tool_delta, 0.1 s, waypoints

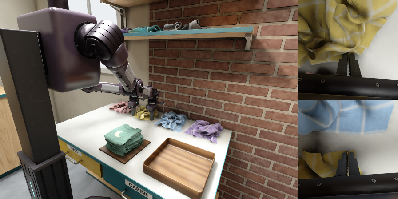R 28 517 1070, 0 100 0, -39 0 -92, 3. L -120 517 1148, 0 100 0, -39 0 -92, 4. Base. Camera 530, 0 32 95, 100 -1 0

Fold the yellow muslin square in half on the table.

R500499503500500501497 L499502504499500500496 B500500500
